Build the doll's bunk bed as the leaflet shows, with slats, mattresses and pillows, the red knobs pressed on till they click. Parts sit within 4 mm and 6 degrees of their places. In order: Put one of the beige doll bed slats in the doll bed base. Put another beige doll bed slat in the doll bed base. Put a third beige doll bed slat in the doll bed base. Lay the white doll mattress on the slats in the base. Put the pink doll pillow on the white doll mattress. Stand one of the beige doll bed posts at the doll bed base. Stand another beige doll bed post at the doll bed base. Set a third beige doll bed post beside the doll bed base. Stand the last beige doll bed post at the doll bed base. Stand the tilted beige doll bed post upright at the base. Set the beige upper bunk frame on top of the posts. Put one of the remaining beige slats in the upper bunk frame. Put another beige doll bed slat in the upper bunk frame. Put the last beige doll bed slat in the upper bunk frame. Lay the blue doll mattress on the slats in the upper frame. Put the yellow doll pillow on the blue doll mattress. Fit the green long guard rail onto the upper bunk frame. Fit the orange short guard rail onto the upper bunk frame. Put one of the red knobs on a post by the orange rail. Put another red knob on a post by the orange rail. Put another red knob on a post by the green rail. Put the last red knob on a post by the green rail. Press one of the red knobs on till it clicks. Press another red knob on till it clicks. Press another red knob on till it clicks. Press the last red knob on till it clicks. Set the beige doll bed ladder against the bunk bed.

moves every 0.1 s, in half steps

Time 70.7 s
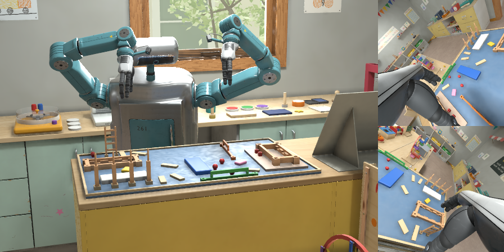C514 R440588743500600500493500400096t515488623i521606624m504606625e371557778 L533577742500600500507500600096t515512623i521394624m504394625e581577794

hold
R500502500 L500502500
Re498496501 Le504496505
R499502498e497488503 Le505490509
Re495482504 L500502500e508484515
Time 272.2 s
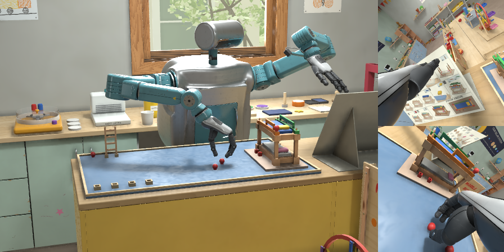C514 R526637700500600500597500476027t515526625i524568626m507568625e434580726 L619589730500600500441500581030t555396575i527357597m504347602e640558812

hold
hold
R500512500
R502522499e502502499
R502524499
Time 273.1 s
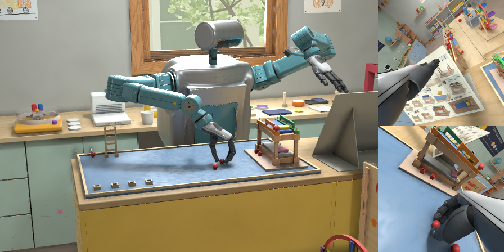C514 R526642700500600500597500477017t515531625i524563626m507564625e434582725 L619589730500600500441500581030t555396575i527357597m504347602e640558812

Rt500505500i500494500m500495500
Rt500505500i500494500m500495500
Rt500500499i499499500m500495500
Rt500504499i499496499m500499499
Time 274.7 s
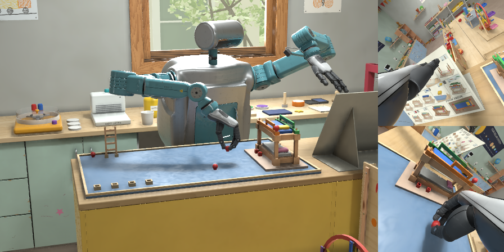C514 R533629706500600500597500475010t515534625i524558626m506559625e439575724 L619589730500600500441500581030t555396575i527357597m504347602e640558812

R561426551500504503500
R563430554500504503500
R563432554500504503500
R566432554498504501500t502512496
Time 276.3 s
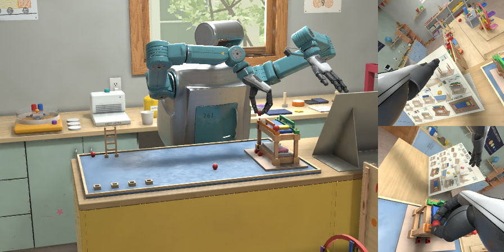C514 R563605731495600498594504467009t515534624i524559626m506559625e471553728 L619589730500600500441500581030t555396575i527357597m504347602e640558812

hold
R499502498503500495500
R497506497504500489500
R496512498
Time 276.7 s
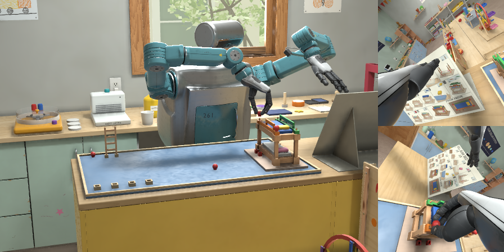C514 R563606731500600499595500467009t515534624i524559626m506559625e469554727 L619589730500600500441500581030t555396575i527357597m504347602e640558812

R498514501
R501514502
R502512499
R500508500
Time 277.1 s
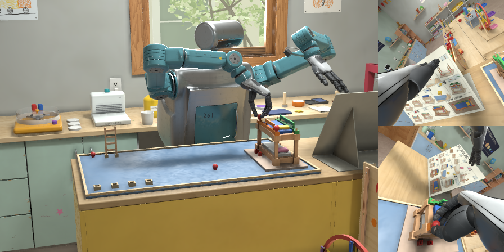C514 R563609731500600500595500467009t515534624i524559626m506559625e468555726 L619589730500600500441500581030t555396575i527357597m504347602e640558812

R500504500
hold
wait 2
Rt501508498i499494498m500497499
R500500500t500503500i500498500m500499500
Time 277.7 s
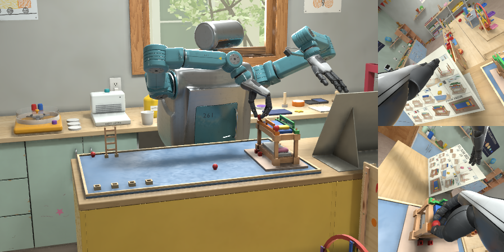C514 R563609731500600500595500467010t515534624i524559626m506559625e468556726 L619589730500600500441500581030t555396575i527357597m504347602e640558812

Rt500499500i500501500m500501500
Rt500499500i500502500m500502500
Rt500499500i500502500m500502500
Rt500498500i500503500m500503500
Rt500494500i499507500m500506500
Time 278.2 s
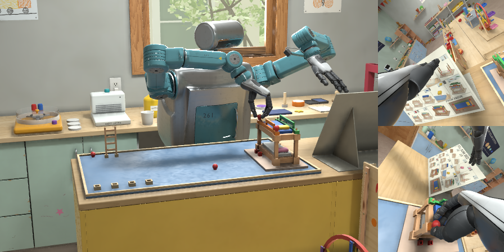C514 R563609731500600500595500467014t515532625i525561626m506561625e468556726 L619589730500600500441500581030t555396575i527357597m504347602e640558812

Rm500506500
Rm500504500
Ri500501499
hold
hold
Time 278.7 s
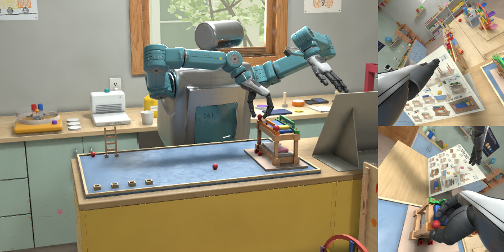C514 R563609731500600500595500467025t515526625i524567625m506567625e468556726 L619589730500600500441500581030t555396575i527357597m504347602e640558812

hold
R500498500
hold
R500498500
R500496500
R500488500e497490505
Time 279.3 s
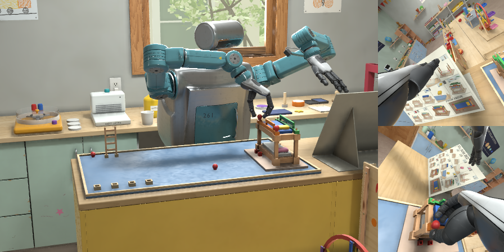C514 R563608731500600500595500467025t515526625i524567625m506567625e468555726 L619589730500600500441500581030t555396575i527357597m504347602e640558812

R497480497
R488474486
R473476473502498499500i500501500m500501500
R455494455
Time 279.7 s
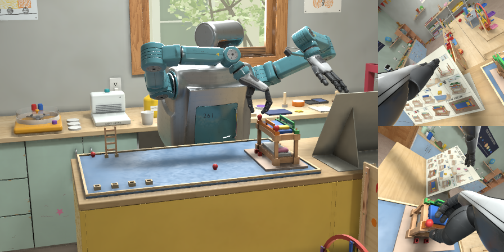C514 R562604729500600500595500467025t515526625i524567625m506567625e465555726 L619589730500600500441500581030t555396575i527357597m504347602e640558812

R440516438500496500500
R432534429e435538490
R431542428501496502500e437538495
R432546429501496502500
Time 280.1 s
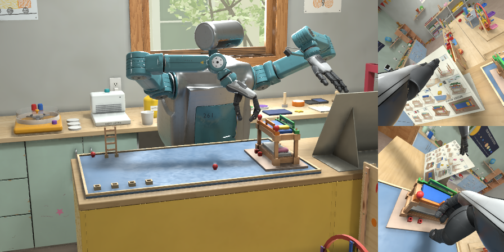C514 R547609715500600500596500470026t515526625i524568625m506568625e451562724 L619589730500600500441500581030t555396575i527357597m504347602e640558812

R435552429500496500500
R435554429498496501500
R434554431498496501500
R435554432500496500500
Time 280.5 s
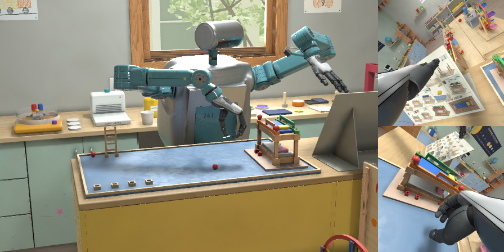C514 R533620700500600500596500473026t515526625i524568625m506568625e440573724 L619589730500600500441500581030t555396575i527357597m504347602e640558812

R438556435500496500500e466536506
R444558440
R452556449498498501500
R467546465
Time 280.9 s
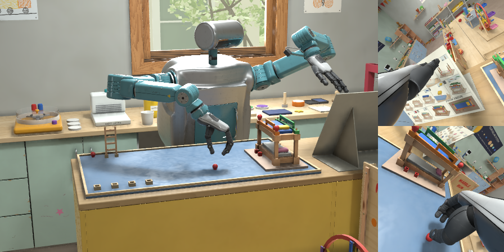C514 R521632687500600500597500476026t515526625i524568625m506568625e434581725 L619589730500600500441500581030t555396575i527357597m504347602e640558812

R481532482500498500500
R495516494
hold
hold
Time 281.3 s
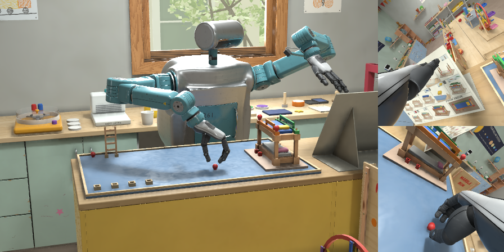C514 R519637685500600500597500477026t515526625i524568625m506568625e434584725 L619589730500600500441500581030t555396575i527357597m504347602e640558812

hold
R500512500
R501524502
R501526502
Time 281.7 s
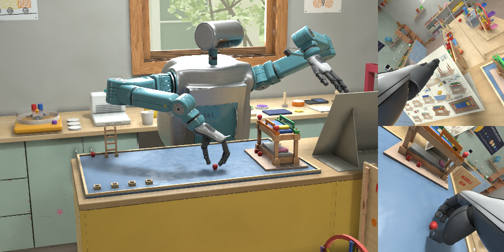C514 R519640685500600500597500477026t515526625i524568625m506568625e434584725 L619589730500600500441500581030t555396575i527357597m504347602e640558812

R500520500t501504499i500498500m500498500
R500512500t501507499i500496500m500496500
Rm500496500
R500502500t500504500i500496500m500495500
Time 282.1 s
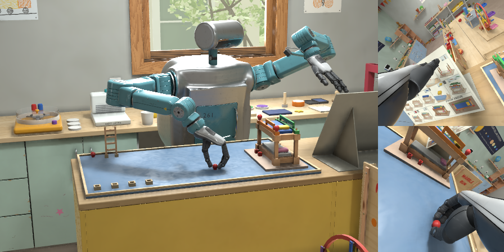C514 R519642685500600500597500477017t516532624i524564625m506564625e434586725 L619589730500600500441500581030t555396575i527357597m504347602e640558812

Rt500502500i500496500m500495500
Rt500502500i500496500
Rt500503500i500496500
Rt499500500i499500500m500499500
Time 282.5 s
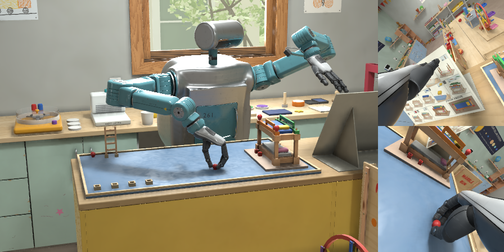C514 R519642685500600500597500477013t515533624i524561625m506561625e434586725 L619589730500600500441500581030t555396575i527357597m504347602e640558812

Rt500504499i499499500m500498499
Rt501508497i499497499m500496498
Rt501510497m500495498
Ri499496498
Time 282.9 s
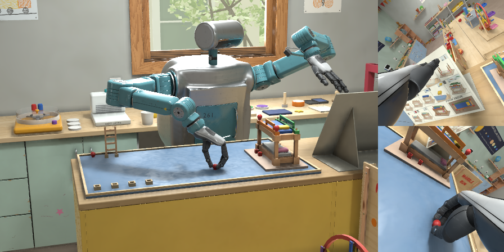C514 R519642685500600500597500477011t515534624i524561625m506560625e434586725 L619589730500600500441500581030t555396575i527357597m504347602e640558812

R502492499i499495498m500495498
R503480500
R511460501e507476499
R524436503
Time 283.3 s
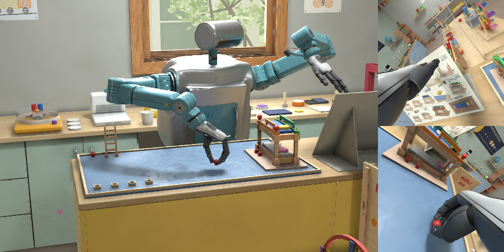C514 R520636685500600500597500477011t515534624i523561625m506560625e435584725 L619589730500600500441500581030t555396575i527357597m504347602e640558812

R544422504500502500500
R563420505500504500500
R576424508
R583430507498504501500e570456489
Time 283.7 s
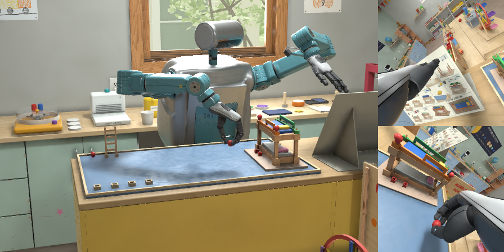C514 R532621686500600500597500475011t515534624i523561625m506560625e444576722 L619589730500600500441500581030t555396575i527357597m504347602e640558812

R589436507e578456492
R593440509500504500500e584464495
R596446509e588470500
R597448508499504498500e595474505
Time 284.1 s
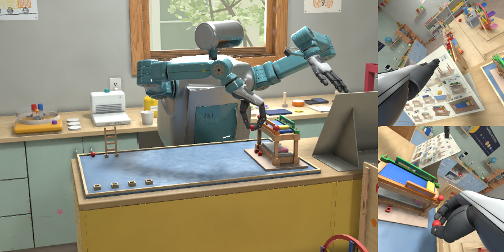C514 R554607688500600500596500472011t515534624i523561625m506560625e462568721 L619589730500600500441500581030t555396575i527357597m504347602e640558812

R599452509499504498500e600474511
R600456511500504500500
R601466509499504498500
R604476507499504498500
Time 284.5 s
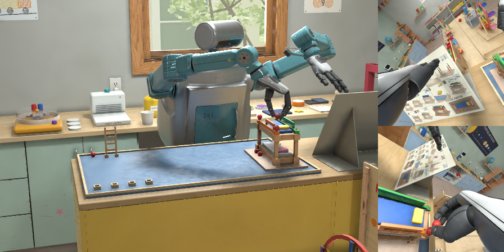C514 R575599690500600500595500469011t515534624i523561625m506560625e485564724 L619589730500600500441500581030t555396575i527357597m504347602e640558812

R593496506
R573518508497502500500
R546534504497502500500
R524536500499502498500
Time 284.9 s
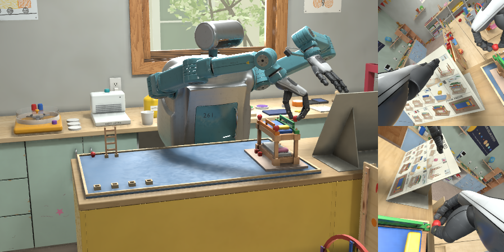C514 R589603691500600500595500468011t515534624i523561625m506560625e504568731 L619589730500600500441500581030t555396575i527357597m504347602e640558812

R509526498
R502512499
hold
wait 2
R500502500
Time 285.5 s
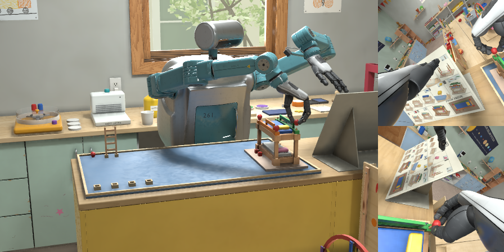C514 R589605691500600500595500468011t515534624i523561625m506560625e504570730 L619589730500600500441500581030t555396575i527357597m504347602e640558812

R498506501
R498512501
R500516500
R500516500
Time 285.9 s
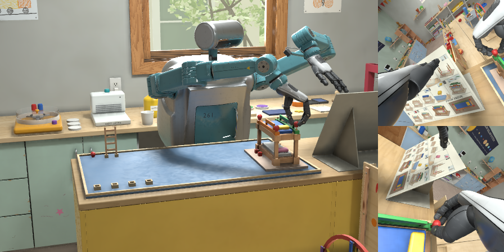C514 R589607691500600500595500468011t515534624i523561625m506560625e503570730 L619589730500600500441500581030t555396575i527357597m504347602e640558812

R500512500501500502500
R500508500
hold
R500500500
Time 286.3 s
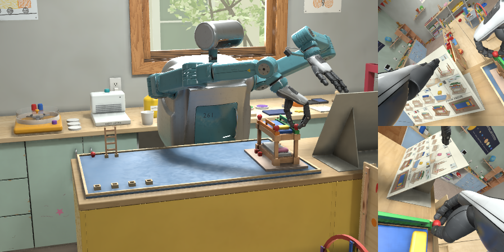C514 R589609691500600500595500468011t515534624i523561625m506560625e503571729 L619589730500600500441500581030t555396575i527357597m504347602e640558812

hold
hold
Rt500504499i500498500m500497499
R500498500t500501500i500499500m500499500
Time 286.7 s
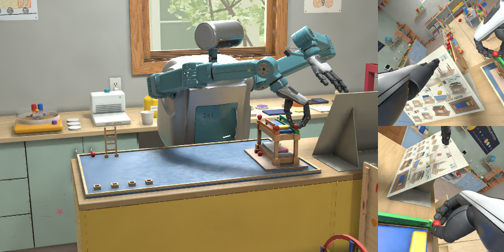C514 R589609691500600500595500468012t515534624i524561625m506560625e503571729 L619589730500600500441500581030t555396575i527357597m504347602e640558812

Rt500499500i500501500m500501500
Rt500498500i500502500m500502500
Rt500498500i500503500m500503500
Rt500497500i500503500m500503500
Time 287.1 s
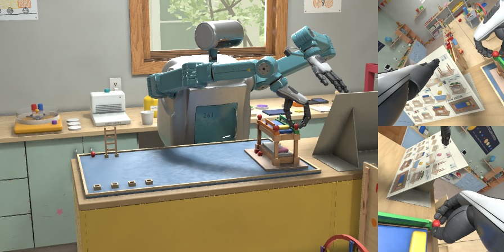C514 R589609691500600500595500468016t515532624i524563625m507562625e503571729 L619589730500600500441500581030t555396575i527357597m504347602e640558812

Rt500496500i500503500m500504500
Rm500504500
Rt500497500i500502500
hold
hold
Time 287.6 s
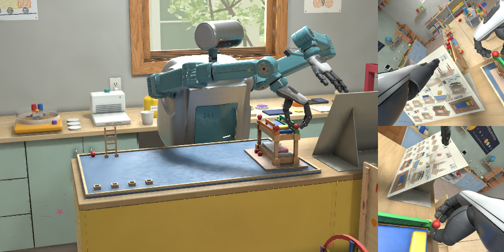C514 R589609691500600500595500468024t515527624i524566625m507567625e503571729 L619589730500600500441500581030t555396575i527357597m504347602e640558812

hold
R500498500
hold
R498492501
R496482501
